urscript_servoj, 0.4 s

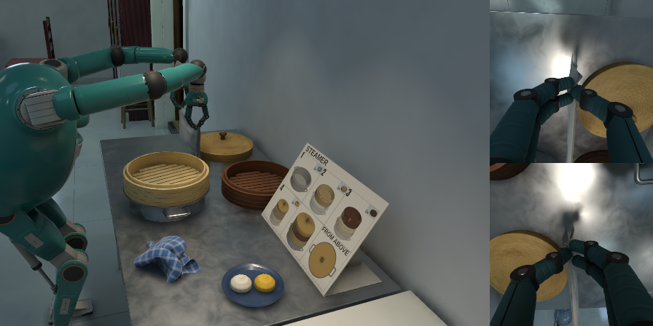R joints 121 29 -84 55 -76 89 52, 604 -6 192, 0 1 -100, -100 1 0, 0, tips 0 -8 145, 12 5 146, -12 7 146. L joints 105 65 -72 73 -84 94 32, 602 289 187, -1 0 -100, 100 -1 -1, 0, tips 0 8 144, 12 -5 146, -12 -4 144. Torso joints 417. Base. Camera 188 -1546 764, 35 84 -42, 93 -36 6
servoj([2.1096, 0.5073, -1.4698, 0.9532, -1.3325, 1.5541, 0.8999]) # right
rq_move(255) # right
set_thumb([0.000, -0.008, 0.145]) # right
set_index([0.012, 0.005, 0.146]) # right
set_middle([-0.012, 0.007, 0.146]) # right
servoj([1.8388, 1.1261, -1.2549, 1.2702, -1.4704, 1.6389, 0.5561]) # left
rq_move(255) # left
set_thumb([0.000, 0.008, 0.144]) # left
set_index([0.012, -0.005, 0.146]) # left
set_middle([-0.012, -0.004, 0.144]) # left
set_torso([0.417])
set_base([0.000, 0.000, 0.0000])

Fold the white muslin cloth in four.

servoj([2.1070, 0.5107, -1.4724, 0.9596, -1.3366, 1.5514, 0.9047]) # right
rq_move(254) # right
set_thumb([0.000, 0.017, 0.129]) # right
set_index([0.012, -0.014, 0.136]) # right
set_middle([-0.012, -0.012, 0.136]) # right
servoj([1.8353, 1.1321, -1.2556, 1.2784, -1.4736, 1.6364, 0.5604]) # left
set_thumb([0.000, -0.016, 0.130]) # left
set_index([0.012, 0.013, 0.136]) # left
set_middle([-0.012, 0.011, 0.137]) # left
